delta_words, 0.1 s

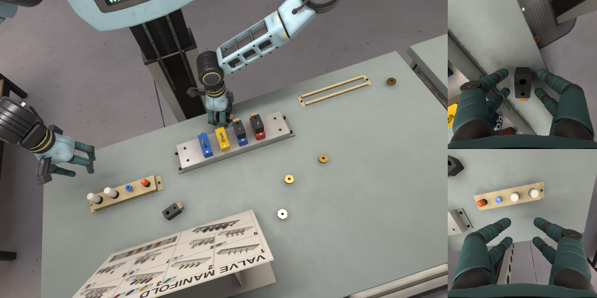R -466 593 265, 0 100 0, -99 0 -12, 35, tips 18 -25 131, 19 25 131, -19 25 131, -19 -25 131. L -108 735 481, 0 100 0, 23 0 97, 43, tips 19 30 131, 19 -30 131, -19 -29 131, -19 30 131. Base. Camera 763, -12 89 43, 99 14 0

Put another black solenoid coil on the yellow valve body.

R right 0 tipaway 0 close 1t500501500i500500500m500500500 L down 1 tipaway 0 close 2t500498500i500503500m500503500r500497500 B500500500
